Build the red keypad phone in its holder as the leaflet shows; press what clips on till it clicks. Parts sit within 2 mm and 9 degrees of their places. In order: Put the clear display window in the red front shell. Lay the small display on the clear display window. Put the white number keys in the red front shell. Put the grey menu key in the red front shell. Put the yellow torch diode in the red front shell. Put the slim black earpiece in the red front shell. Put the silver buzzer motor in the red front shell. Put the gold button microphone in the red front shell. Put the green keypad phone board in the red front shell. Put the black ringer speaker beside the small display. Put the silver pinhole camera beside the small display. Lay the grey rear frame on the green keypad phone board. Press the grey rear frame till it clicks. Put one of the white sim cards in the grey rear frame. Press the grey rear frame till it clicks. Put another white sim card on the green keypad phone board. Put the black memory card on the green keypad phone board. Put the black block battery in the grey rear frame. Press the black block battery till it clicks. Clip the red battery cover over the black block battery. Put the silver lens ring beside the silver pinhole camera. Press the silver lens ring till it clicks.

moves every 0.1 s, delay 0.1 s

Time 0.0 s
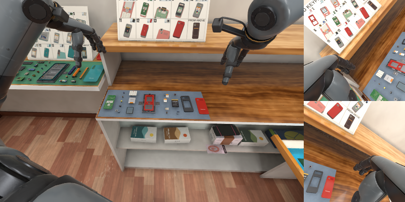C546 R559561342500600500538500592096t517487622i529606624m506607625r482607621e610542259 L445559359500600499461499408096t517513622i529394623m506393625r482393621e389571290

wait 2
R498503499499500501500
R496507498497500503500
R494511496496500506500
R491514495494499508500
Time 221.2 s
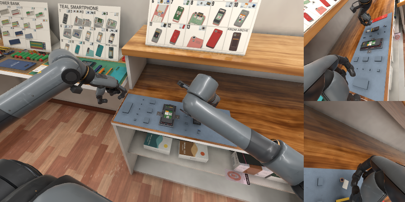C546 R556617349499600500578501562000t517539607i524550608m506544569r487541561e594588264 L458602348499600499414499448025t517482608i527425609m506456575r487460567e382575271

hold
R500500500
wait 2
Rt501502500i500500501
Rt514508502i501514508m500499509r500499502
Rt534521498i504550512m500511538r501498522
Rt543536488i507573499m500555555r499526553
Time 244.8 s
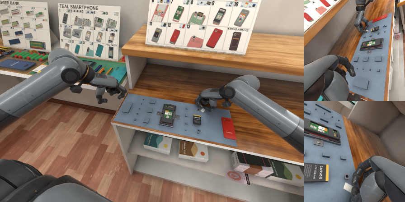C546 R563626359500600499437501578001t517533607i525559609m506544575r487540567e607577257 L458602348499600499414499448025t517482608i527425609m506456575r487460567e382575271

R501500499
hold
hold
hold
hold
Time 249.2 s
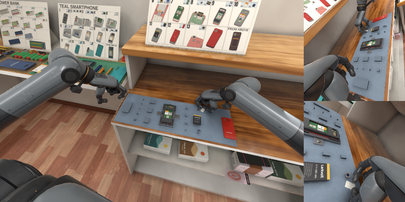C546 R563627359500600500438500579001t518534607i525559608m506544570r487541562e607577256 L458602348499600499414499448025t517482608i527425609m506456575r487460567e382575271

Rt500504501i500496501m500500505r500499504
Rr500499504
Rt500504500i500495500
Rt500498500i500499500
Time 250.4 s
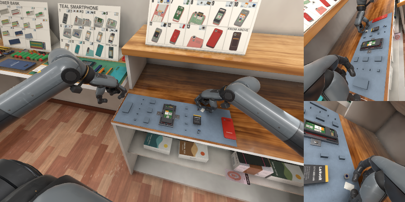C546 R563627360500600500441500580005t517531608i525562609m506544575r487540566e607578256 L458602348499600499414499448025t517482608i527425609m506456575r487460567e382575271

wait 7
R501501500
hold
R500501500t500502499i500499499
Rt500503499i500498499m500500498r500500499
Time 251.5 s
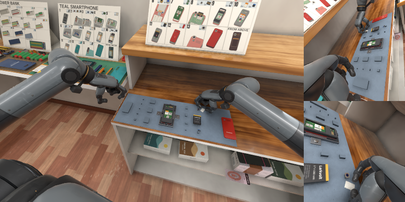C546 R563628360500600500441500580005t518531608i525562609m506544575r487540566e607578256 L458602348499600499414499448025t517482608i527425609m506456575r487460567e382575271

Rm500500497r500500498
Rr500500497
Rm500500498
R500501500m500500498
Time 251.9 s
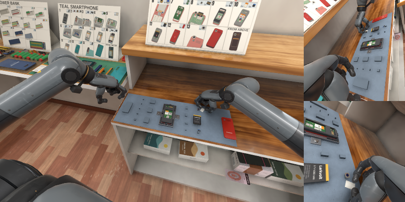C546 R563628360500600500441500580002t518534607i525560608m506544572r487540564e607578256 L458602348499600499414499448025t517482608i527425609m506456575r487460567e382575271

Rt500498501i500500501m500500502r500500502
Rt500499501m500500504r500500503
R500501499t500499501
hold
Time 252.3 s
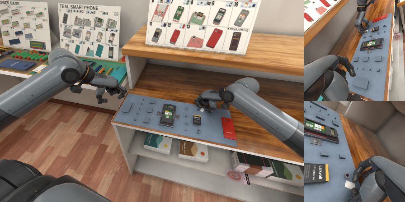C546 R563628360500600500441500580002t518533607i525560609m506544575r487540566e607578256 L458602348499600499414499448025t517482608i527425609m506456575r487460567e382575271

Rt499499501
hold
Rt499498501
Rt500503500i500496500
Rt500504500i500495500
hold
R501501500t500501499i500499499m500500499
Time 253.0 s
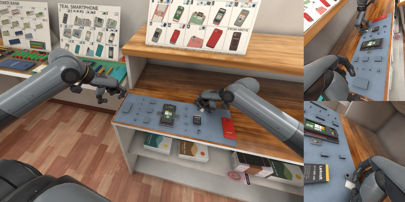C546 R563627360499600500441500580001t517534608i525559610m506544575r487540566e607578256 L458602348499600499414499448025t517482608i527425609m506456575r487460567e382575271

Rm500500498r500500499
Rm500500497r500500498
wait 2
R500500500
R500499500
R500497500
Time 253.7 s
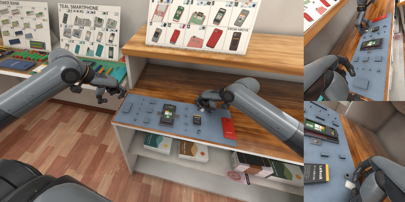C546 R563628360500600500441500580001t517534607i525559609m506544572r487540564e607578256 L458602348499600499414499448025t517482608i527425609m506456575r487460567e382575271

R500496500
R500495500
R500495500
hold
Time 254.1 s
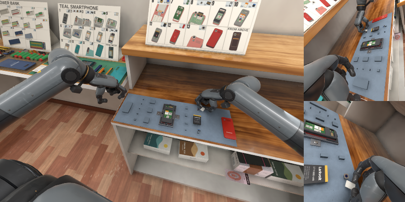C546 R563626360500600500441500580001t517534607i525559609m506544572r487540564e607577256 L458602348499600499414499448025t517482608i527425609m506456575r487460567e382575271

hold
hold
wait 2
R501497495502499500500
R502495490505497499500
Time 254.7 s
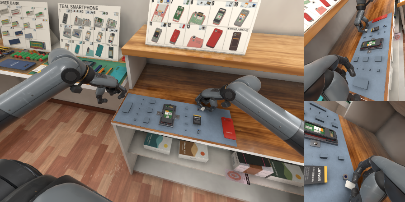C546 R563625359500600501440499580001t517534607i525559609m506544572r487540564e608577255 L458602348499600499414499448025t517482608i527425609m506456575r487460567e382575271

R503493484509495498500
R502492479512493497500
R502492478513493495500
R501493480514494495500
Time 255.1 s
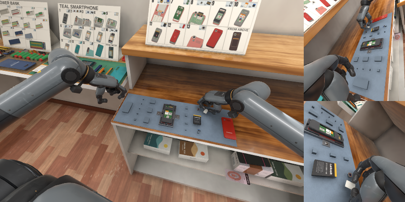C546 R564622352504598517433490574001t517534607i525559609m506544572r487540564e615578244 L458602348499600499414499448025t517482608i527425609m506456575r487460567e382575271

R500495482515494495500
R500497483515494495500
R500497484514494494500
R500497484514493493500
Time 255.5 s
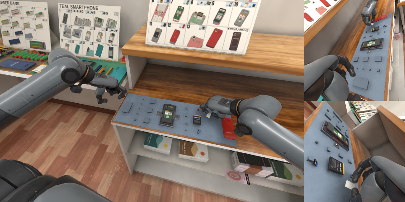C546 R565619345509591539426480564001t517534607i525559609m506544572r487540564e619580231 L458602348499600499414499448025t517482608i527425609m506456575r487460567e382575271

R499497485515493493500
R499498486515494493500
R500499486514494493500
R500500487513494492500
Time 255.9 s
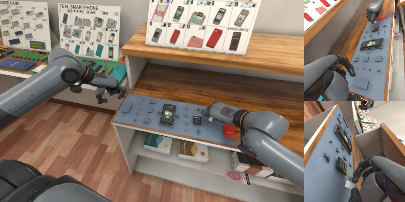C546 R565618339514579559418476552001t517534607i525559609m506544572r487540564e620583220 L458602348499600499414499448025t517482608i527425609m506456575r487460567e382575271

R499500487513495491500
R499500486514495491500
R499500485514495491500
R500500485513495490500
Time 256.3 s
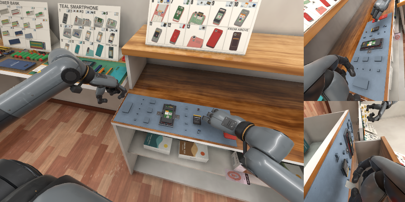C546 R565617334519563575411478540001t517534607i525559609m506544572r487540564e618588209 L458602348499600499414499448025t517482608i527425609m506456575r487460567e382575271

R499500486514496490500
R499501488514497491500
R499502489515497492500
R500502490515498492500
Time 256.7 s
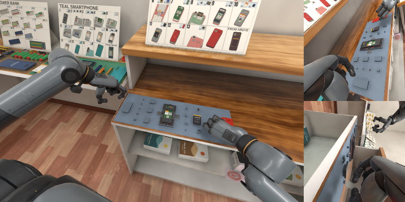C546 R565616329521543588407483531001t517534607i525559609m506544572r487540564e612595199 L458602348499600499414499448025t517482608i527425609m506456575r487460567e382575271

R500502492515499492500
R500502494516499493500
R500502495516499493500
R499503495516500493500
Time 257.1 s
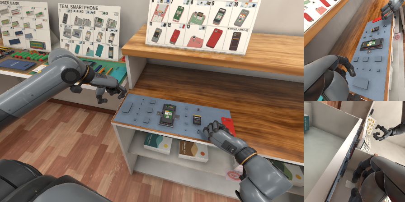C546 R565616326524519595404487526001t517534607i525559609m506544572r487540564e600606189 L458602348499600499414499448025t517482608i527425609m506456575r487460567e382575271

R499503495516500493500
R500503496516500493500
R500503497516500494500
R500503498516500495500
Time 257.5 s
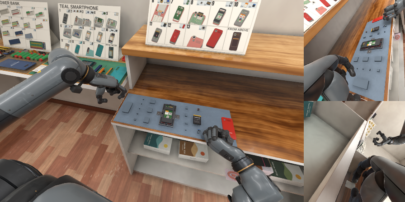C546 R565617324524494597403491524001t517534607i525559609m506544572r487540564e585615184 L458602348499600499414499448025t517482608i527425609m506456575r487460567e382575271

R500503499513501496500
R500503499509501497500
R500501500505500499500
R500500500
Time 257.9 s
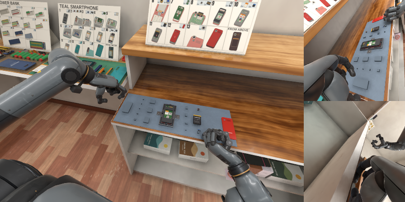C546 R565617324524479595403491523001t517534607i525559609m506544572r487540564e578618184 L458602348499600499414499448025t517482608i527425609m506456575r487460567e382575271

hold
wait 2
R500501500
R500503500
R500504500
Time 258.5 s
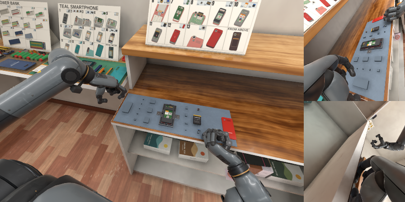C546 R565618324524479595403491523001t517534607i525559609m506544572r487540564e577619185 L458602348499600499414499448025t517482608i527425609m506456575r487460567e382575271

R500503500
R500502500
hold
hold
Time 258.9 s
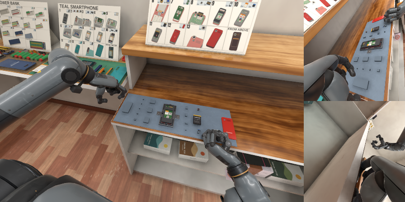C546 R565619324524479595403491523001t517534607i525559609m506544572r487540564e577619185 L458602348499600499414499448025t517482608i527425609m506456575r487460567e382575271

hold
Rt501500500
Rt500499500i500499500
Ri500501500
Rt499498500i500503500
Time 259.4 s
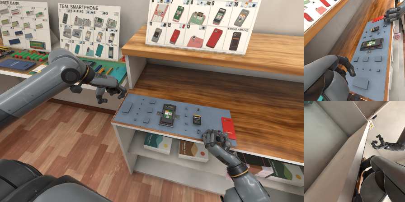C546 R565619324524479595403491523002t517533607i525559609m506544572r487540564e577619185 L458602348499600499414499448025t517482608i527425609m506456575r487460567e382575271

Rt500496500i501505500m500500501
Rt500492501i501508500r500500501
Rm500500502r500500502
Rt500496500
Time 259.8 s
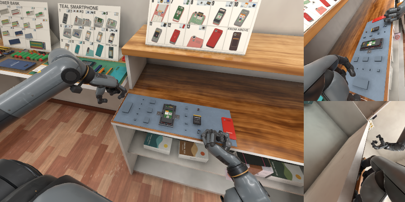C546 R565619324524479595403491523012t517526608i526566609m506544573r487540565e577619185 L458602348499600499414499448025t517482608i527425609m506456575r487460567e382575271

hold
Rm500500501
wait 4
R500499500494500501500
R500497500487501503500
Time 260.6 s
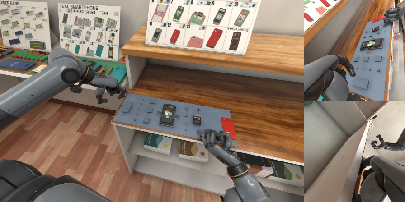C546 R565619324525482595403491523014t517525608i526568609m506544575r487540566e578618184 L458602348499600499414499448025t517482608i527425609m506456575r487460567e382575271

R500495500481501506500
R500495501477500507500
R500495502473500508500
R500496502470501509500
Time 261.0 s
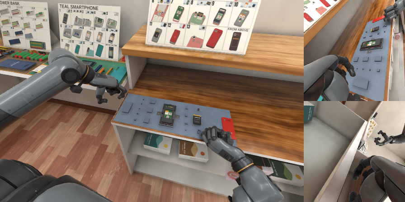C546 R565618324525516595404490527014t517525608i526568609m506544575r487540566e597607187 L458602348499600499414499448025t517482608i527425609m506456575r487460567e382575271

R500498501469501509500
R500499501469501509500e554433541
R501500501469501509500
R501502501468501509500t501503500i500497500
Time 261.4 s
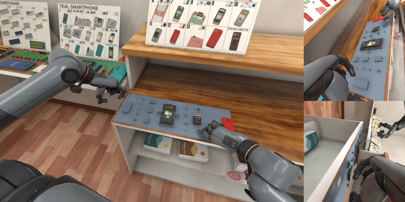C546 R564619324521560577406491533014t517525608i526568609m506544575r487540566e620580204 L458602348499600499414499448025t517482608i527425609m506456575r487460567e382575271

R502503502469501509500t500505500i499495500e518439543
R502502503470501509500
R501503503469501509500t500503500i500497500
R500504503469500509500t500498500
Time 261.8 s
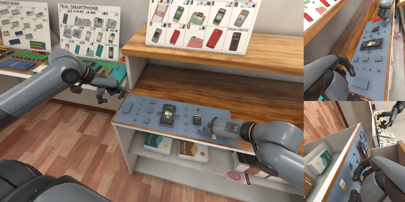C546 R565623324513590543407496538007t517530608i525563609m506544575r487540566e625559221 L458602348499600499414499448025t517482608i527425609m506456575r487460567e382575271

R498504503471500509500t501503498i500495497m500500498r500500499
R497504502475500508500t500501500i500499500m500501500r500500501
R498503502481501506500t501503499i500497499m500500499r500500499
R499502501486501505500t500499501i500502502m500500501r500500501
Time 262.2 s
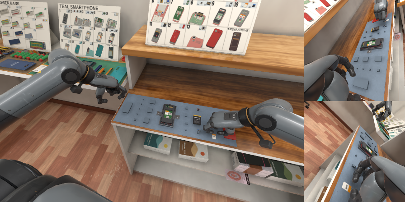C546 R564625324503600508408499538004t518531607i525560608m506544574r487540566e623559234 L458602348499600499414499448025t517482608i527425609m506456575r487460567e382575271

R500501501492500503500i500502501
Rt499499501
hold
hold
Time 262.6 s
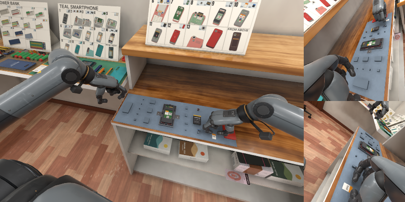C546 R564625324500600501408500538006t517530608i525562609m506544575r487540567e622559237 L458602348499600499414499448025t517482608i527425609m506456575r487460567e382575271

hold
R500503499500503500500
R501506499500505500500
R501507499
R501505500
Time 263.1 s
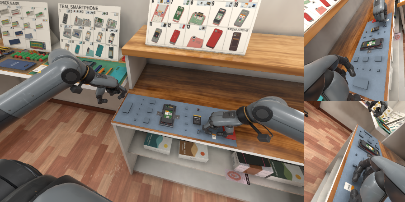C546 R564627323500600500409500542006t517530608i525562609m506544575r487540567e622560236 L458602348499600499414499448025t517482608i527425609m506456575r487460567e382575271

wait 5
R500501500
hold
Rt501502499i500498499r500500499
Rt501503499m500500498r500500498
Rm500500497r500500497
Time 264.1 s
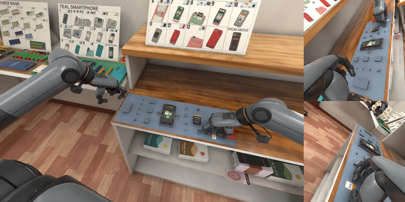C546 R564628323500600501409500542004t517532607i525561608m506544574r487540566e622560236 L458602348499600499414499448025t517482608i527425609m506456575r487460567e382575271

hold
R500501500m500500498r500500498
Rt500499501i500500501m500500503r500500503
R500500500t500499500i500499500m500500502r500500502
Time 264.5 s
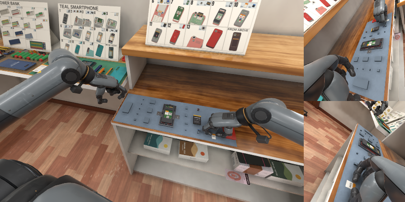C546 R564628324500600501409500542002t518533607i525560608m506544572r487540564e622561236 L458602348499600499414499448025t517482608i527425609m506456575r487460567e382575271

Rt499500500m500499500r500501500
Rt500501500i500499500m500500498
Rt500501500m500500497r500500498
Ri500499500r500500498
Rm500500499r500500499
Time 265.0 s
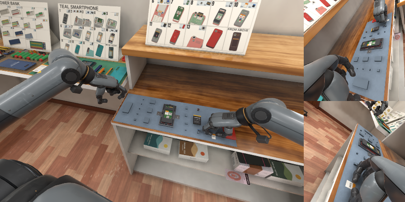C546 R564628324500600501409500542001t517533607i525559608m506544571r487541564e622560236 L458602348499600499414499448025t517482608i527425609m506456575r487460567e382575271

hold
Rm500500501
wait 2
R500499500
R500498500
R500497500
R500496500
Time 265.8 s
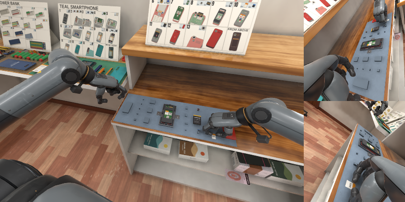C546 R564628324500600501409500542001t517533607i525559608m506544572r487541563e622560236 L458602348499600499414499448025t517482608i527425609m506456575r487460567e382575271

R500493500
R500491500
R499488501
R496486503
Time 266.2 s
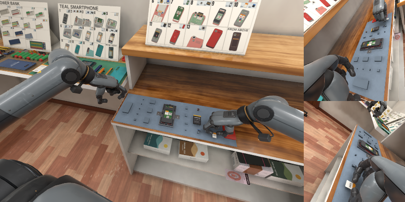C546 R564625324500600501409500542001t518533607i525559608m506544572r487541563e623559236 L458602348499600499414499448025t517482608i527425609m506456575r487460567e382575271

R490485506502500500500
R482486510505499499500
R472489517508499498500
R465494522510499498500
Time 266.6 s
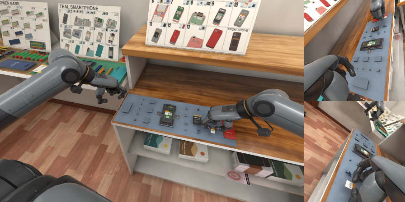C546 R558618327501600506409499542001t518533607i525559608m506544572r487541563e621558240 L458602348499600499414499448025t517482608i527425609m506456575r487460567e382575271

R462497523511499498500e490505523
R461498523511499498500e488504525
R461499523511499498500e485510526
R461501524511499498500e482514527
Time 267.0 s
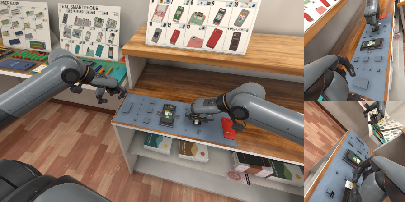C546 R542617338504598520408495540001t518533607i525559608m506544572r487541563e616561251 L458602348499600499414499448025t517482608i527425609m506456575r487460567e382575271

R461503524512499498500
R462505523511499498500
R467505519510499498500
R475506515508499499500
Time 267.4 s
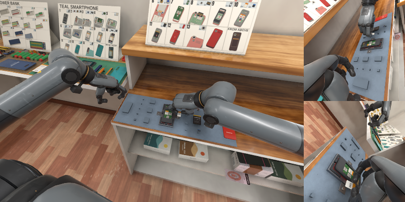C546 R526618348507593535408492538001t518533607i525559608m506544572r487541563e607568261 L458602348499600499414499448025t517482608i527425609m506456575r487460567e382575271

R487506508
R496506503502500500500
Rt500501501i500499501m500500503r500499504
Rt500504501i500496501
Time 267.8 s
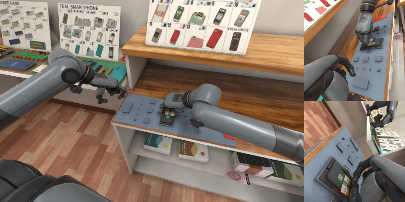C546 R521620352507591540407491537001t518534607i525559608m506544572r487541563e605571263 L458602348499600499414499448025t517482608i527425609m506456575r487460567e382575271

hold
R500500500t500504500i500495500
Rt500501500
R501500500495499501500t500493500i501508500
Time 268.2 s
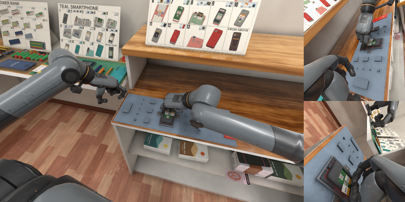C546 R521620352507591541407491537000t518538608i525554609m506544575r487540567e605571263 L458602348499600499414499448025t517482608i527425609m506456575r487460567e382575271

R503501500488498502500
R503501500483497503500
R503501500481497503500
R503500500481497503500
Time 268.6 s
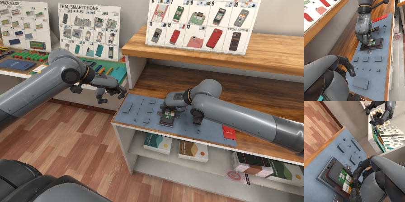C546 R522621351503597523406495535005t518531608i525562609m506544575r487540567e602565268 L458602348499600499414499448025t517482608i527425609m506456575r487460567e382575271

R503500500482497503500
R501501499486498503500
R500500500493499501500
hold
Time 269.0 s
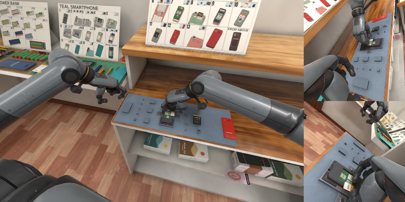C546 R522622350499600501405498532006t518530608i525562609m506544575r487540567e597565272 L458602348499600499414499448025t517482608i527425609m506456575r487460567e382575271

hold
hold
hold
R501502499
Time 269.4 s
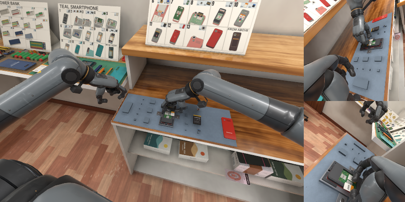C546 R522621350499600500405499532006t518530608i525562609m506544575r487540567e597565272 L458602348499600499414499448025t517482608i527425609m506456575r487460567e382575271

R502504499500499501500
R502505499
R501504500
hold
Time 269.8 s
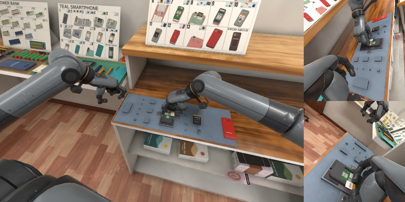C546 R523623350498600500405498531006t518530608i525562609m506544575r487540567e597566271 L458602348499600499414499448025t517482608i527425609m506456575r487460567e382575271

hold
Rt500504500i500497500
Rt500507500i500495500
Rt500506500i500495500
Ri500495500
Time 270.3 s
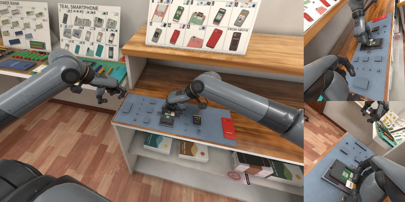C546 R523623350498600500405498531000t518535608i525559609m506544575r487540567e597566271 L458602348499600499414499448025t517482608i527425609m506456575r487460567e382575271

Rt500498499i500499499r500500499
Rm500500499
Rm500500498r500500498
Rt500501500i500499500
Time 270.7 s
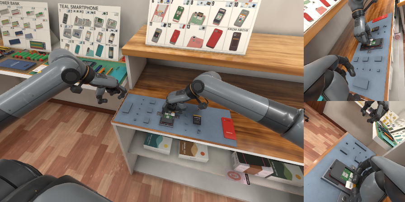C546 R523623350498600500405498531001t517533607i525558609m506544574r487540566e597566271 L458602348499600499414499448025t517482608i527425609m506456575r487460567e382575271

hold
hold
hold
R500498500i500498499
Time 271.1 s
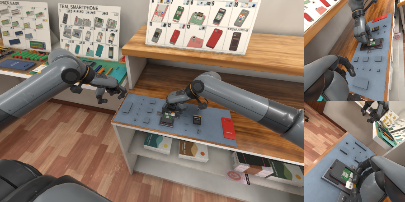C546 R523623350498600500405498531000t517534608i525558609m506544573r487540565e597566271 L458602348499600499414499448025t517482608i527425609m506456575r487460567e382575271

R500496500501501500500r500501499
R499496500506503499500
R498497500510504499500
R497497500512505499500
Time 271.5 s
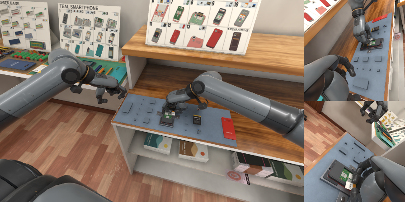C546 R523622350499600506406497534000t517534608i525557609m506544573r487541564e600565269 L458602348499600499414499448025t517482608i527425609m506456575r487460567e382575271

R497498500512506499500
R497499500512506499500
R497500499512505499500
R497499500513505499500
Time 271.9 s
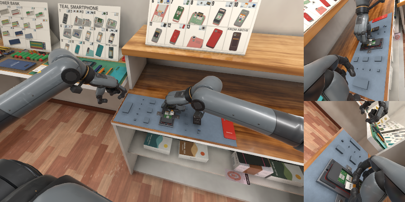C546 R522621351502597523409492541000t517534608i525557609m506544573r487541564e604566265 L458602348499600499414499448025t517482608i527425609m506456575r487460567e382575271

R497499500512505499500
R498499500508504499500
hold
hold
